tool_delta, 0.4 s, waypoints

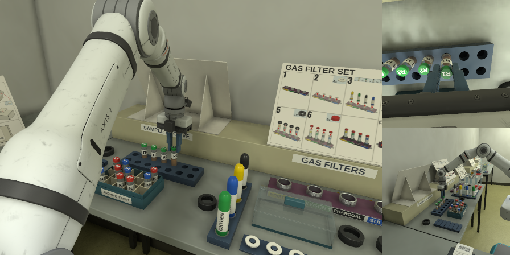R -50 396 793, 0 100 1, 91 1 -41, 21. Camera 486, 1 37 93, 100 -3 0

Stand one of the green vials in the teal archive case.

R447488440500500500479
